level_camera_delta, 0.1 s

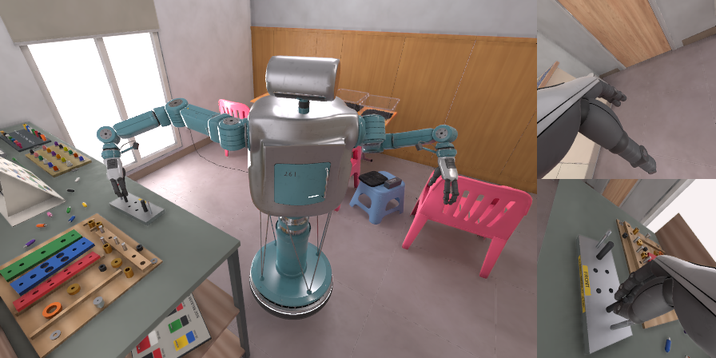R -575 613 831, 0 100 -5, 29 -5 -96, 2, tips 15 36 124, 24 53 125, 6 54 125. L 652 626 827, 0 100 0, -3 0 100, 96, tips 15 12 123, 21 -106 124, 4 -106 125. Base. Camera 676, -1 56 83, 100 1 0

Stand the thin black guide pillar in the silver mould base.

R500499500500500500502t500498500i500502500m500502500 L500500500 B500500500
